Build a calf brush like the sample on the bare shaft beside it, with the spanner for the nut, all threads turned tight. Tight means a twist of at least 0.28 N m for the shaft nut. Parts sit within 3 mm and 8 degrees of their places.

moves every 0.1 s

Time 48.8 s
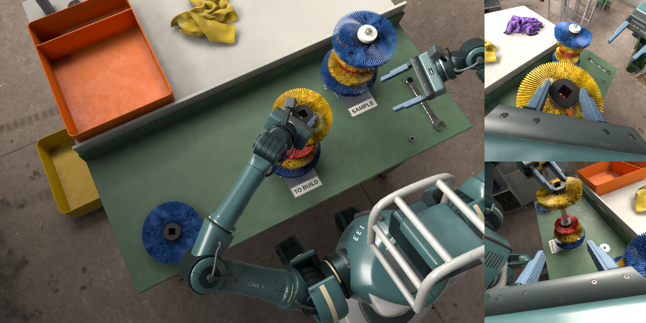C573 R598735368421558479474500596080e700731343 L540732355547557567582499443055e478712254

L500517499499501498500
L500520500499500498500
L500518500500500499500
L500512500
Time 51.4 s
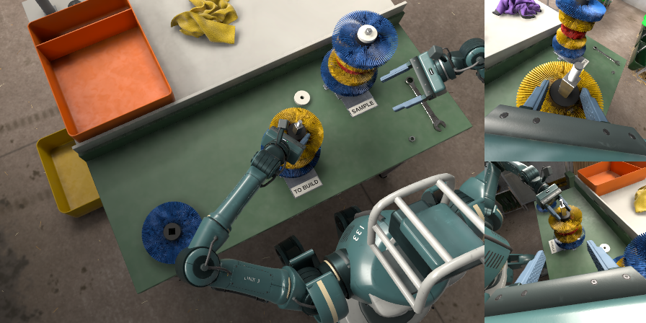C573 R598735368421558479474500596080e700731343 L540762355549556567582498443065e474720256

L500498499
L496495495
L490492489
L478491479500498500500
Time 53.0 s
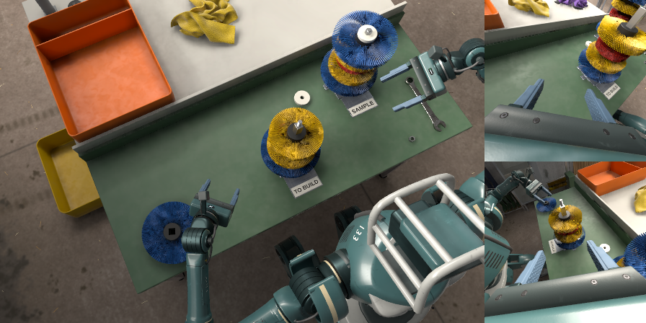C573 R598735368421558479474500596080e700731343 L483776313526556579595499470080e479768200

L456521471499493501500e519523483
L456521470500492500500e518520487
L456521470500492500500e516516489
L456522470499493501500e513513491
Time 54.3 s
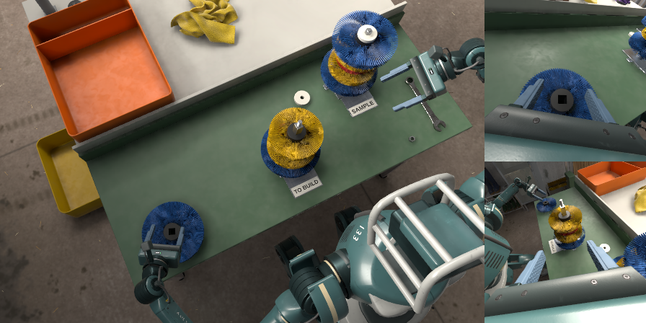C573 R598735368421558479474500596080e700731343 L442795287507558582600500492080e490780191

hold
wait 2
L501508500
L501517500501499500500
L502524500e507509498
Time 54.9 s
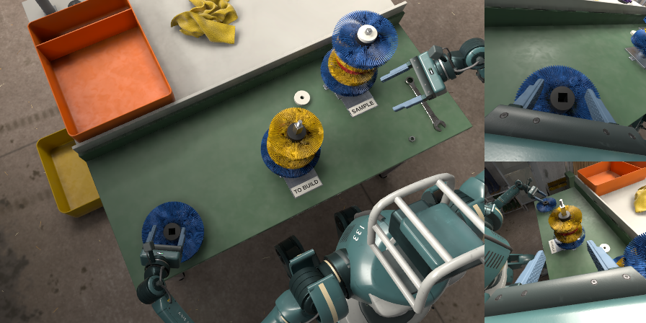C573 R598735368421558479474500596080e700731343 L442800287506557582600500493080e491781191

L502525501500499501500e506509499
L501520501e504506500
L501513500
hold
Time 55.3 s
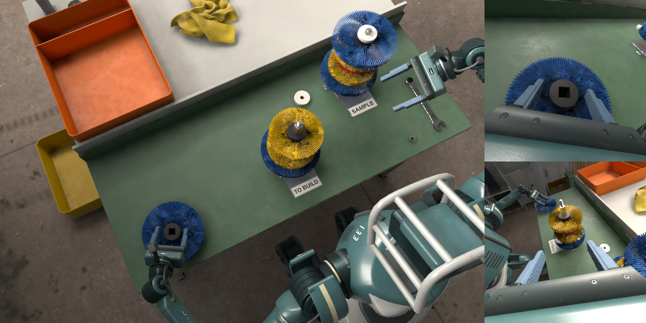C573 R598735368421558479474500596080e700731343 L443807287505557582600501494080e493784190

L500502500
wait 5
L500500500500500500460
L500500500500500500460
L500500500500500500460
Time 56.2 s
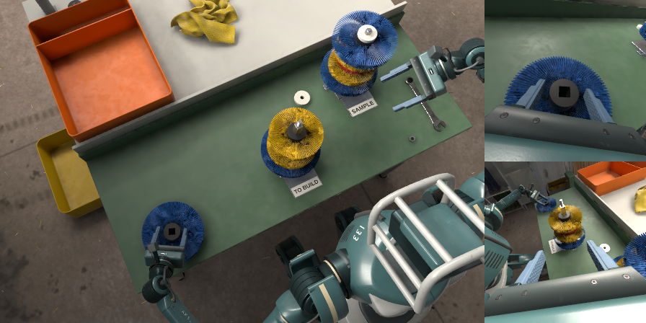C573 R598735368421558479474500596080e700731343 L443807287505557582600500494071e493784190

L500500500500500500460
L500500500500500500460
L500500500500500500460
L500500500500500500490
L500500500500500500490
L500500500500500500490
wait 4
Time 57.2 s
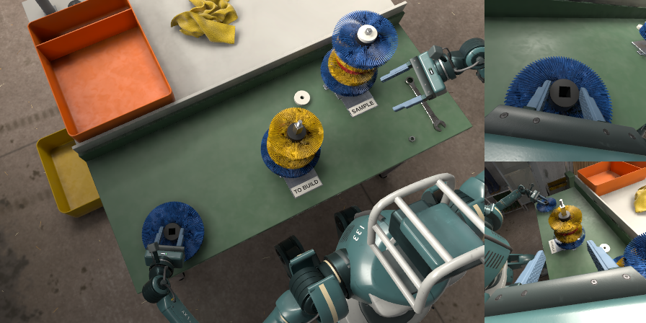C573 R598735368421558479474500596080e700731343 L443807287505557582600500494055e493784190

L501492501500501500500
L504484503500502500500
L514472511500505500500
L524465518500509500500e489491505
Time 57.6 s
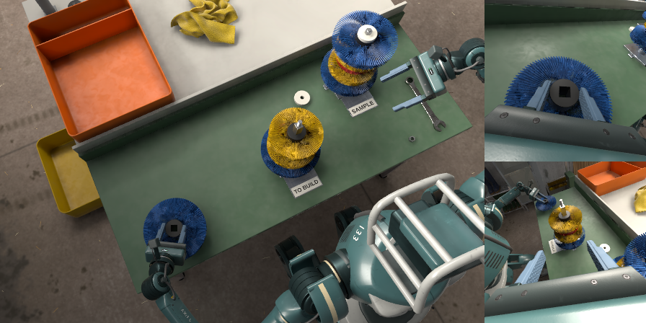C573 R598735368421558479474500596080e700731343 L447799290509558581599500488055e492781190

L532462523500512500500e486490509
L536464526501513500500e484487511
L538466527501514500500e481483514
L538466527500514500500e479480516
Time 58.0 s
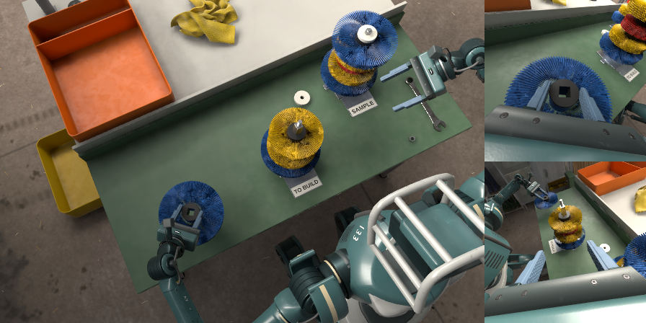C573 R598735368421558479474500596080e700731343 L462784301525558578595500469055e485776195

L537464526500514500500e478476519
L536462525500514500500e479473519
L534461524500514500500e479469523
L533461523500513500500
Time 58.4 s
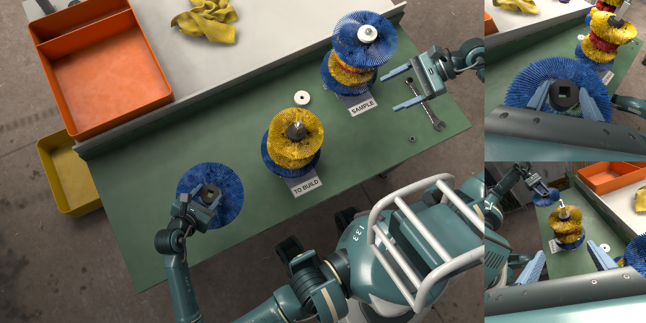C573 R598735368421558479474500596080e700731343 L476771310539558571588500452055e476764204

L533459523501513500500
L532460523501512499500
L533460523501512499500
L534461524500513500500
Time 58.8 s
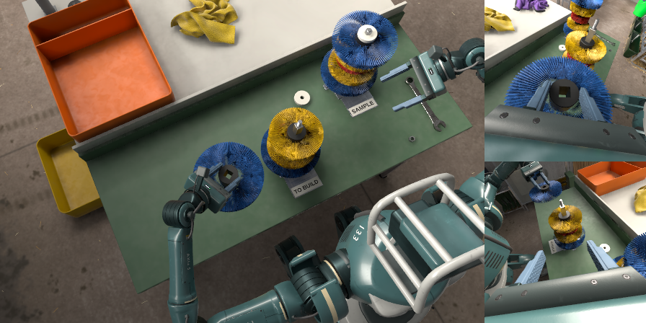C573 R598735368421558479474500596080e700731343 L492752321554558562576500435055e470747215

L535463525500513500500
L537465526501513500500
L538469526501512500500
L539472527501512499500
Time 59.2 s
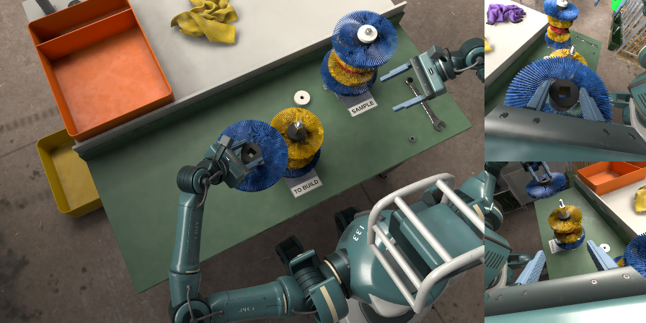C573 R598735368421558479474500596080e700731343 L509737332564558550562500421055e469730231

L541476529500513499500
L541480530500513500500
L543485531501514500500
L543490531501513499500e515483548
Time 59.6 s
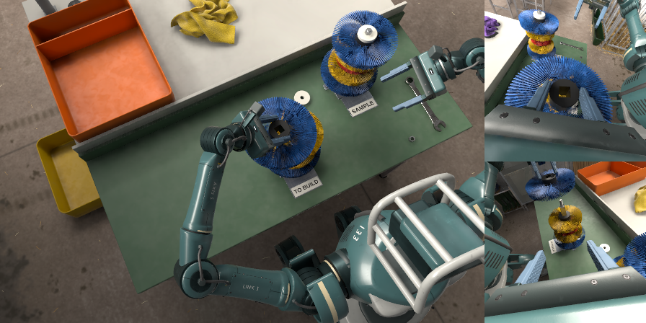C573 R598735368421558479474500596080e700731343 L527730344573558536544500410055e473719251

L539496528500512499500e516487544
L533500524500510500500e515492537
L523503517501507500500
L514504509
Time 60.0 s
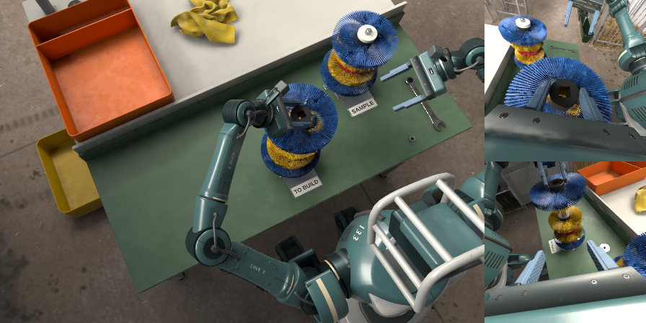C573 R598735369421558479474500596080e700731343 L540730354577557526532500405055e480716268

L505502504500501499500
L501500501
hold
hold
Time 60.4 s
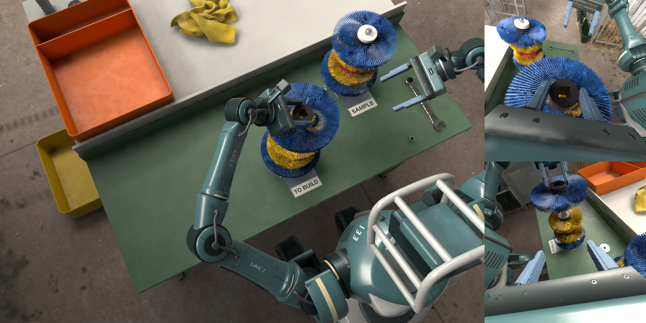C573 R598735368421558479474500596080e700731343 L541731354578557526531500405055e480716269

L500505499
L500512499
L500518500499500500500
L499521500
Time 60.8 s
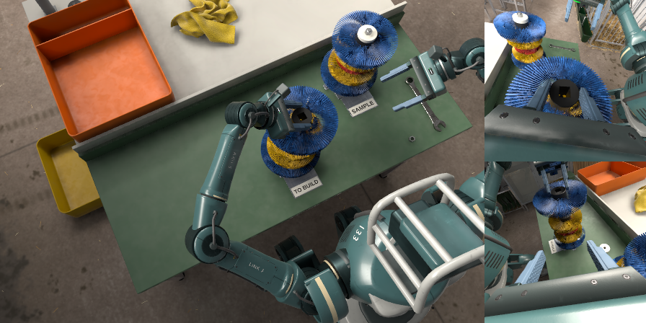C573 R598735368421558479474500596080e700731343 L541736354578557525531499405055e479718269

L499518500
L499512499
L500508499
L500508499
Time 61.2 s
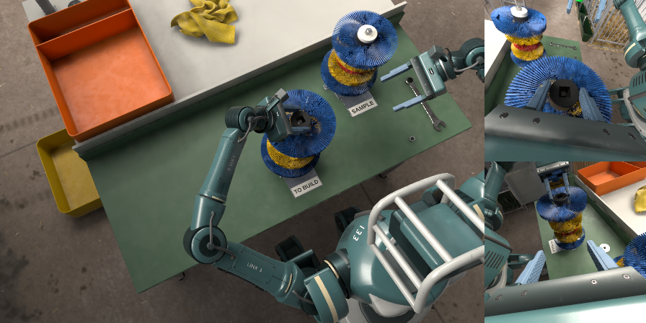C573 R598735369421558479474500596080e700731343 L541742354578557526532500405055e478720269

hold
hold
hold
L500504499
L500510499500500500500e499501499
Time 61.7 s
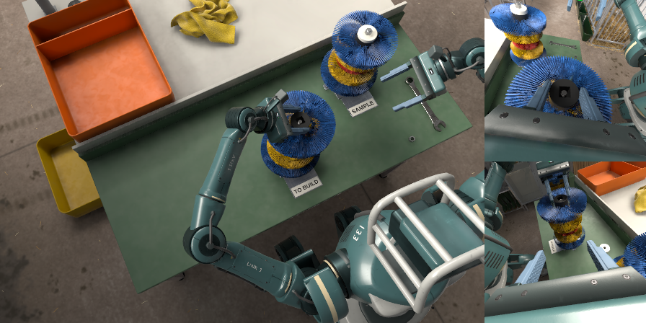C573 R598735369421558479474500596080e700731343 L541743354578557526532500405055e477721269

L500515499e498503499
L500516499e497505498
L499514499
L499509499
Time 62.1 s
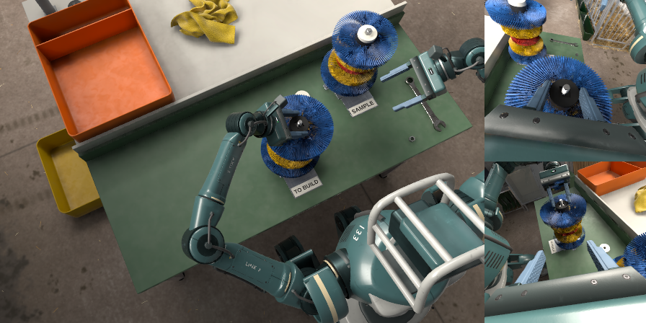C573 R598735369421558479474500596080e700731343 L541750354578557526532500405055e476723269

L499506499499500500500
L499504499
L499504499
hold
hold
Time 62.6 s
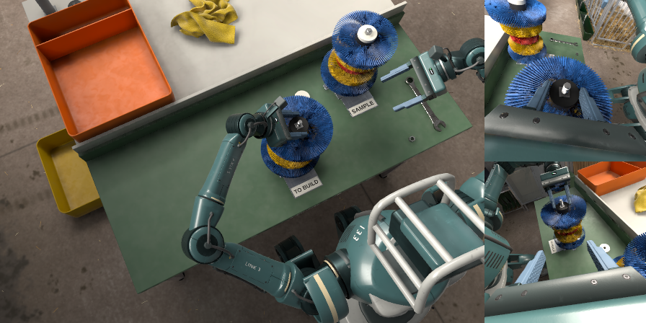C573 R598735368421558479474500596080e700731343 L541751354578557526532501405055e476724269

R498507502499502500500 L500502499499500500525
R496517504499505500500 L500500499500500500500
R492530507500509500500e507508496 L500499500
R487540511500513501500e507509496 L499498500
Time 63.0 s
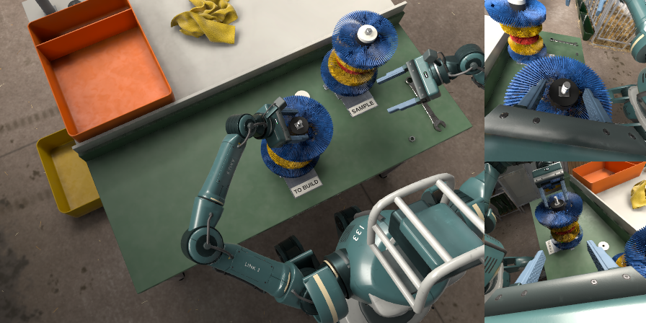C573 R596742370420558484481500598080e701733342 L541751354578557527532501405076e476724268

R480545515500517501500 L495495498
R475543518500519500500 L488491495
R472539519500519500500 L477487486
R470536521500519500500e482492515 L467485478
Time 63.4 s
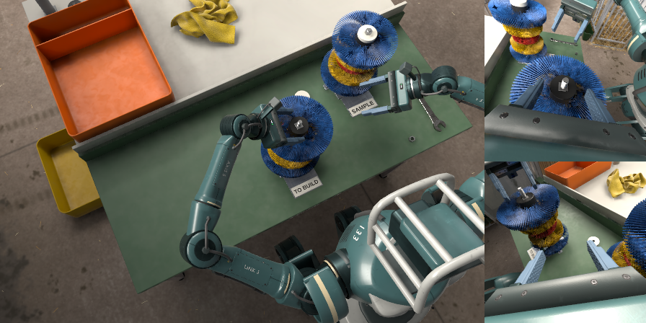C573 R587760377418557505506500600080e700734344 L536747351578557526532501405080e475724265

R468535522500520500500e476491519 L462485471
R467533522500519500500e469490522 L461487467e492504466
R468531521500518500500e464492523 L463489466e493505467
R469530522499518500500e462500525 L466488468e495505471
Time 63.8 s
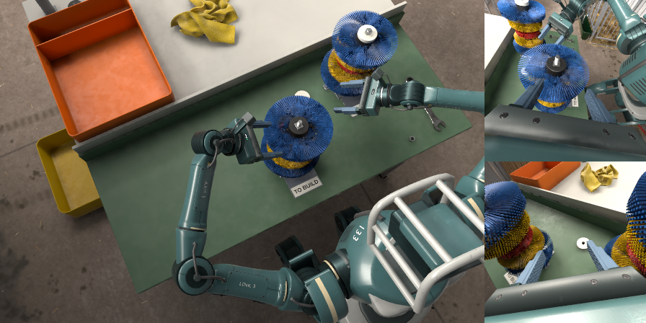C573 R574774387423558527533500594080e688731353 L519742338578557527532501405080e471726251

R468531525499518500500 L465488468499500500500
R467532527500518500500 L464488467
R467536529500518500500 L465489468
R471537530500517501500 L470490472
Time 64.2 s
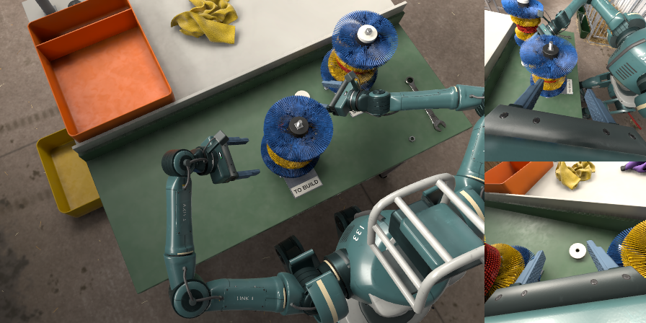C573 R560789398433559545556501583080e669737364 L504737324578557527532501405080e469730240

R479536528501513501500e465525513 L479493480
R486534526501508500500 L486496487
R493526520501505500500 L493498494
R497517513
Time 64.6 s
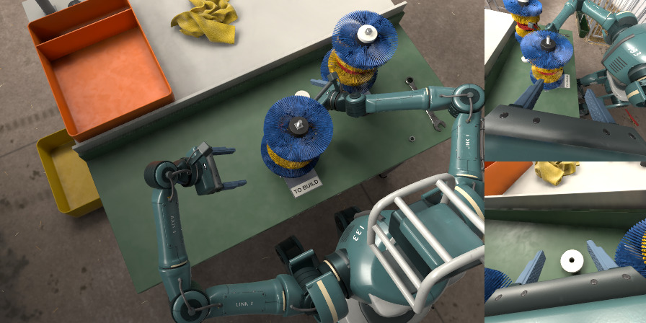C573 R554803408439558554566500575080e658746369 L497735318578557527532500405080e468732236

R500507506 L501500500
R500502502
hold
hold
L500500500
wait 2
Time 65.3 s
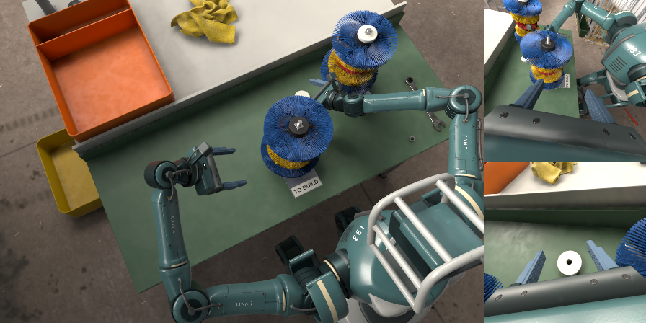C573 R554805409439557555567500574080e657748369 L497735318578557526532500405080e468732236

R500508500
R500516500
R501524499
R501526499e496514501
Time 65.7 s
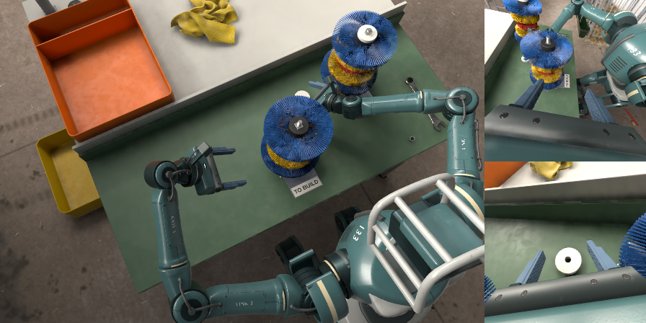C573 R554811409439557555567500574080e657753369 L497735318578557526532500405080e468732236

R500521499e497512500 Le501498499
R500512500e498509500
R500505500
R500503500
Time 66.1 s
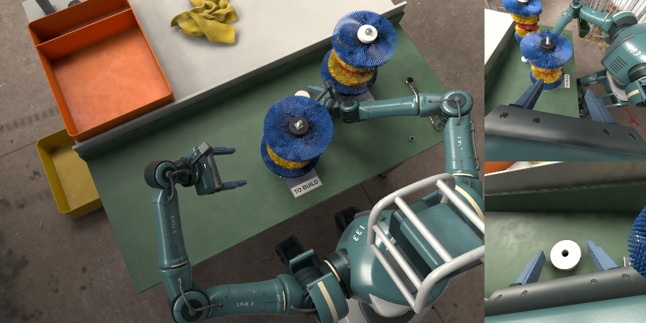C573 R554817409439557555567500574080e656756369 L497734318578557526532501405080e469731236

hold
hold
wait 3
R501500500500500500460
R501500500500500500460
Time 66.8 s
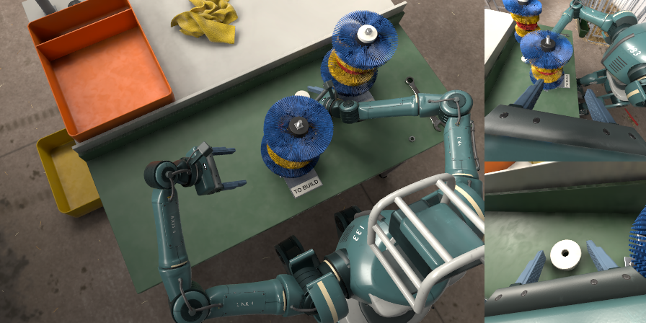C573 R554817409439557555567500574075e656757369 L497735318578557526532500405080e469731236

R500500500500500500460
R499500500500500500460
R500500500500500500460
R500500500500500500490
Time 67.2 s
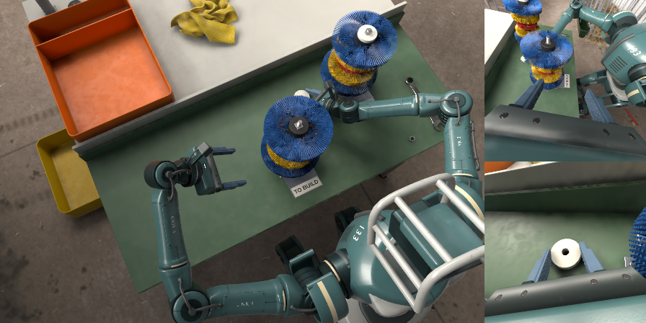C573 R554817409439557555567500574053e656757369 L497735318578557526532500405080e469731236

R500500500500500500490
R500500500500500500490
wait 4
R500493498
R501483495500499500500
R503469490500498500500
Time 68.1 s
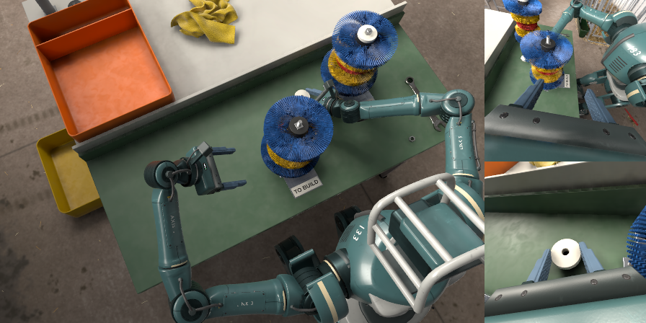C573 R554814408439557554566500575052e657755369 L497735318578557526532500405080e469731236

R504458485500496500500e513470497
R505451482500495500500e515464495
R506450481500495500500e515465493
R507449482500494500500e517465490
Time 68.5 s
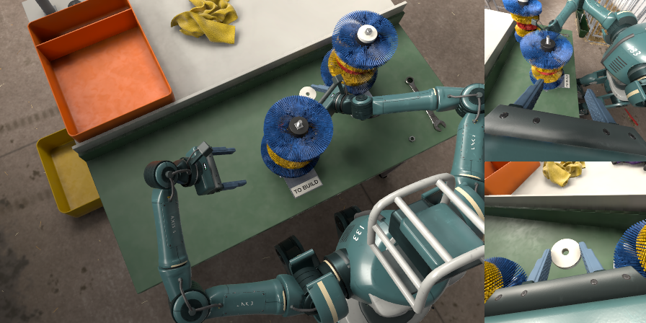C573 R556794401435557550562500579052e663741367 L497734318578557526532500405080e469731236

R508449483500493500500e518467488
R507447484500492500500e518468486
R507447486500492500500e517471485
R507447487500491500500e518474484
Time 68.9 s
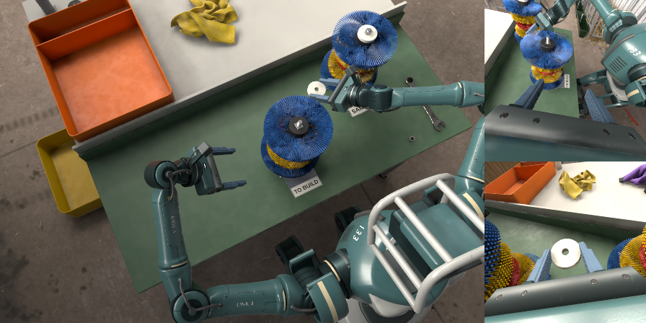C573 R559772394430558543553500585052e671728361 L497735318578557526532500405080e469731236

R507446487500489500500
R505447488500487500500
R502449487500485500500
R496455482500482500500
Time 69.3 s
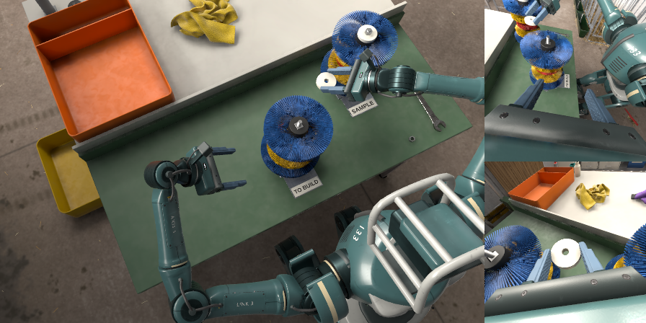C573 R561750389424558529536500593052e676722356 L497735318578557526532500405080e469731236

R489465477500481500500
R480477468500482500500
R473486459500483500500
R470494454500486500500e477491504
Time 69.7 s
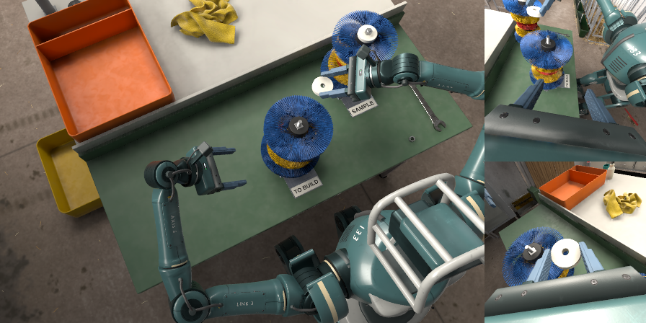C573 R553738376419558508510500599052e670722359 L497735318578557526532500405080e469731236

R470499454500488501500e476489502
R474503457500491501500
R479506464500494500500
R486506475500497500500
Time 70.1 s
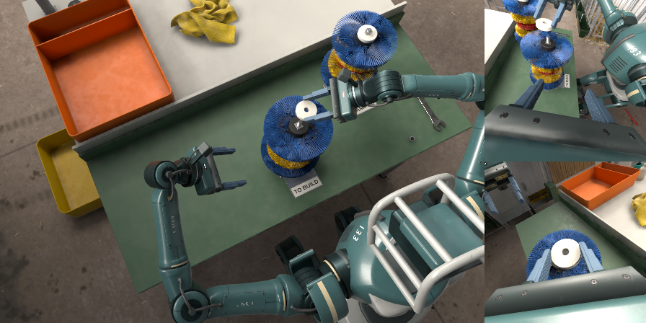C573 R542739360418557498497500600052e661717359 L497735318578557526532500405080e469731236

R492507485500498500500
hold
R499502499
R500500500
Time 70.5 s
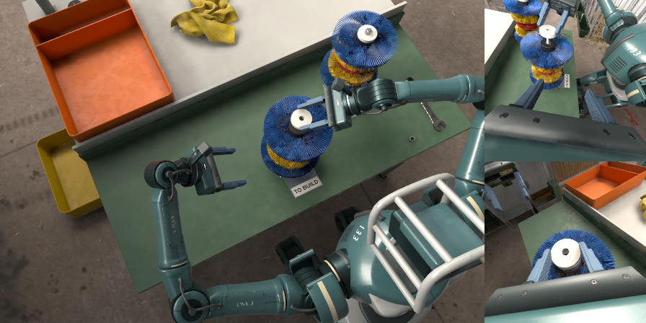C573 R539741354418558496495500600052e659716359 L497735318578557526532500405080e469731236

hold
hold
R500503500
R500507500
R501509500499500500500
